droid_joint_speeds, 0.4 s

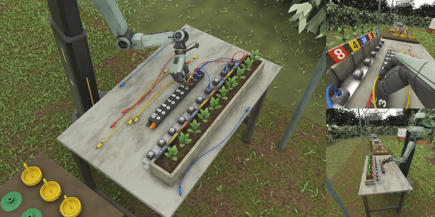R joints 49 14 97 -46 -97 110, 314 -519 874, 16 -47 -86, -95 -33 0, 0, tips 20 46 148, 22 68 150, 8 54 78, -13 50 70. Torso joints 642. Base. Camera -545 -1541 2270, 36 52 -77, 83 -56 0

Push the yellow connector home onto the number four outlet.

[0.00, -0.01, 0.02, 0.00, -0.01, -0.01, 0.94, 0.000, -0.016, 0.002, -0.003, 0.016, 0.002, 0.000, 0.000, 0.016, 0.000, -0.001, 0.013, 0.001, 0.000, 0.000, 0.000]
